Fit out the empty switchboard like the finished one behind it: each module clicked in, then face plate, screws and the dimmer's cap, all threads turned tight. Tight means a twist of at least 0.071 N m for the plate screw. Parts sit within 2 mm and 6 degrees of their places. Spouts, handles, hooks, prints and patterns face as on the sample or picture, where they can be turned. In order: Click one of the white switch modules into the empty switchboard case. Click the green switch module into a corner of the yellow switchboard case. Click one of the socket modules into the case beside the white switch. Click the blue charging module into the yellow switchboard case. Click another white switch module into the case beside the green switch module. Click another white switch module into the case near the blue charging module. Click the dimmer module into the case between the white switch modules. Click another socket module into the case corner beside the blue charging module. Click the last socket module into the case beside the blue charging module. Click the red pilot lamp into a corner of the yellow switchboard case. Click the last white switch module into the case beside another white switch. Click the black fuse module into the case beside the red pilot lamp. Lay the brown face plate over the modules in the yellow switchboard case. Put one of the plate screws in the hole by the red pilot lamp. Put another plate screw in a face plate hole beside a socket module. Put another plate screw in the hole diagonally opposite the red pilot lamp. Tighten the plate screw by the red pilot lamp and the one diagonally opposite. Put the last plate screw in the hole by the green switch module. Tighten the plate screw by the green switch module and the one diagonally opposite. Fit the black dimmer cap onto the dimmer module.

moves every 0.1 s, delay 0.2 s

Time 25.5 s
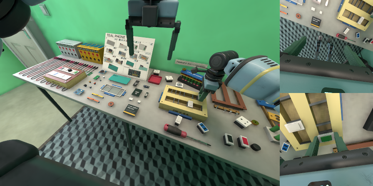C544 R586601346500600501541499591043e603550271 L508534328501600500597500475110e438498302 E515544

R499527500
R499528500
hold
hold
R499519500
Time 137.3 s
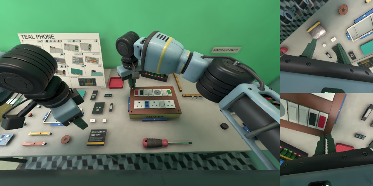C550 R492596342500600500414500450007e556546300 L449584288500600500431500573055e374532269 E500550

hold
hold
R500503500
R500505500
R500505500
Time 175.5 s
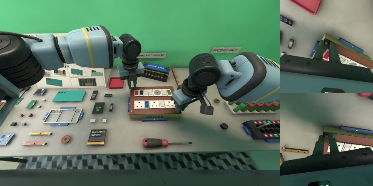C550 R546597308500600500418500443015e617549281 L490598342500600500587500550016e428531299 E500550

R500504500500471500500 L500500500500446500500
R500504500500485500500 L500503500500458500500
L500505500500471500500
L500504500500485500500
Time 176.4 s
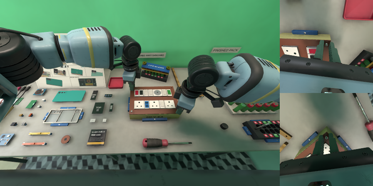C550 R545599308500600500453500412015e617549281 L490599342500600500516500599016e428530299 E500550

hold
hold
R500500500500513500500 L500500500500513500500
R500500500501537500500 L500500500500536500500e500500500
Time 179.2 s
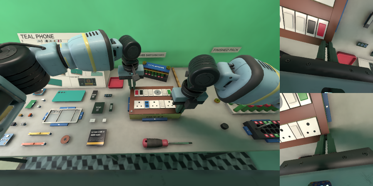C550 R546598307500600500600500501007e617553281 L490599341500600500400500496008e426538299 E500550

L500500500500501500500
hold
hold
R500500500500500500510 L500500500500500500510
R500500500500500500508 L500500500500500500508
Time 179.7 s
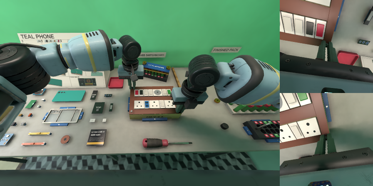C550 R546598308500600500600500501007e617553281 L490599342500600500400500499008e426538299 E500550

hold
hold
R500498500500495500500e501495500 L500498500500494500500
R500495500500486500500 L500495500500485500500
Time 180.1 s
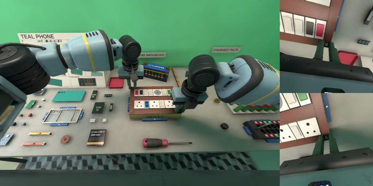C550 R546598308500600500600500501015e617553281 L490599342500600500400500499016e426538299 E500550

R500495500500472500500 L500494500500472500500e501494500
R500497500500456500500 L500497500500457500500e501494500
R500499500500446500500 L500499500500447500500
R500500500500443500500 L500500500500445500500e501497500
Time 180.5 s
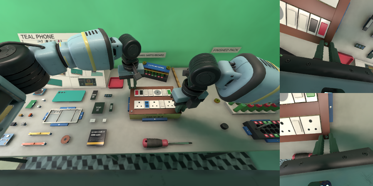C550 R546597308500600500595500532015e617552281 L490597342500600500405500468016e426536299 E500550

R500500500500443500500 L500500500500444500500
R500500500500443500500 L500500500500444500500e501497500
R500501500500443500500 L500501500500444500500
R500500500500442500500e501496500 L500500500500444500500e501495500
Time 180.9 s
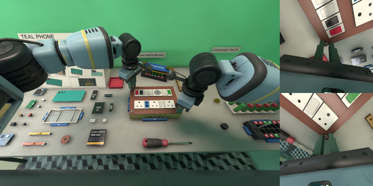C550 R546597308500600500539500592015e617551281 L490597342500600500459500409016e426535299 E500550

R500500500500442500500 L500500500500444500500
R500500500500443500500 L500499500500444500500
R500500500500443500500 L500500500500444500500e502495500
R500500500500442500500 L500501500500444500500
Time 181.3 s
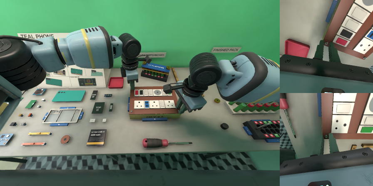C550 R545597307500600500456500590015e617550281 L490597342500600500540500408016e427534299 E500550

R500500500500443500500 L500500500500444500500
R500500500500443500500e500496500 L500500499500444500500e500496501
R500500500500443500500 L500500500500444500500
R500500500500442500500 L500500500500444500500e501493499
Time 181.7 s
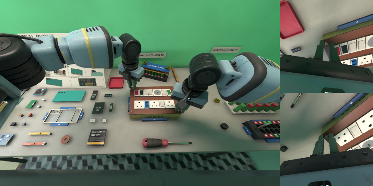C550 R545597308500600500403500526015e617550281 L490597342500600500595500469016e427532299 E500550

R500500500500442500500 L500500500500444500500
R500500500500443500500 L500499500500444500500
R500502500500451500500 L500500500500444500500e500496499
R500504500500464500500 L500500500500444500500
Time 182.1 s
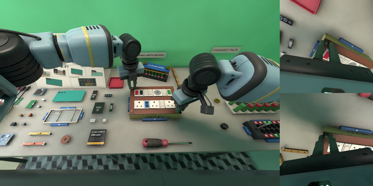C550 R545597308500600500418500443015e617549281 L490597342500600500587500549016e428530299 E500550

R500504500500478500500 L500501500500451500500e501493499
R501503500 L499505500500464500500
R500501500500498500500 L500505500500479500500
R500500500 L500503500500491500500
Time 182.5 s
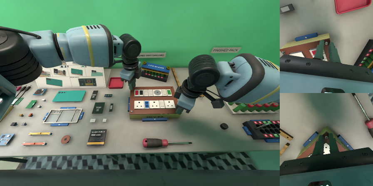C550 R546599308500600500452500412015e617550281 L490598342500600500529500596016e428528298 E500550

hold
hold
hold
R500500500500500500485 L500500500500500500485
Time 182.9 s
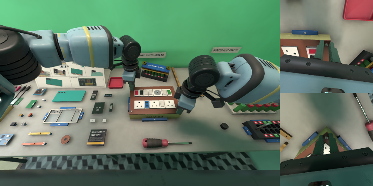C550 R546599308500600500453500412015e617550281 L490599342500600500516500599016e428528298 E500550

hold
hold
hold
R500500500500513500500e501496500 L500500500500513500500
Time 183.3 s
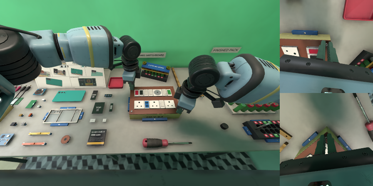C550 R546599308500600500453500412008e617550281 L490599342500600500516500599008e428528298 E500550

R500500500500537500500 L500500500500536500500
R500500500500553500500 L500500500500552500500
R500500500500558500500 L500500500500557500500e500504501
R500500500500559500500 L500500500500557500500
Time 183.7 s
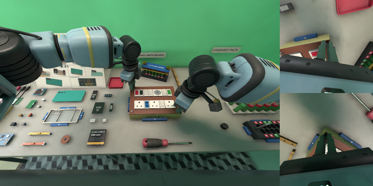C550 R546599307500600500418500442008e617550281 L490599342500600500558500582008e428530299 E500550

R500500500500559500500 L500500500500557500500
R500500500500559500500e500500500 L500500500500558500500e499504500
R500500500500559500500 L500500499500558500500
R500500500500559500500 L500500499500558500500e498503500
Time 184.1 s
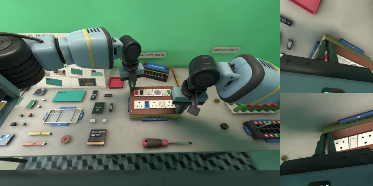C550 R545599307500600500403500526008e617551281 L490599342500600500600500510008e427532299 E500550

R500500500500559500500 L500500500500557500500
R500500500500559500500e500500500 L500500500499557500500e500503500
R500500500500559500500 L500500500499557500500
R501500500500559500500 L500500500500558500500
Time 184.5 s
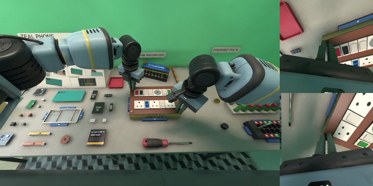C550 R545598307500600500459500591008e617551281 L490599341500600500572500431008e427533299 E500550

R501500500500559500500 L500500500500558500500e499504500
R501500500500559499500 L500500500500557500500
R500500500500559499500e499500501 L500500501500557500500e499501500
R500500500500559500500 L500500501500558500500
